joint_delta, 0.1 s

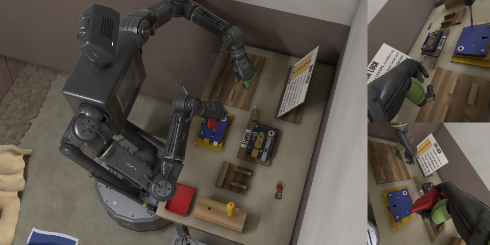R joints 62 14 -69 119 40 -92 50, 388 69 200, 0 0 -100, 79 61 0, 36, tips 14 21 124, 23 71 125, 6 72 125, -10 43 56, -22 42 51. L joints 13 63 -19 107 75 -58 -20, 437 320 90, 0 1 -100, -76 65 1, 11, tips 18 -29 106, 18 -66 108, 6 -43 74, -10 -40 66, -21 -39 60. Torso joints 445. Base. Camera 669 -725 1755, -22 42 -88, 94 33 -7

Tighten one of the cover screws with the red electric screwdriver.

R496501496499496503500485t505536488i498482495m499483494r500500500l500500500 L500500500500500500500501t500501501i500499500m500500500r500500500l499500500 B500500500
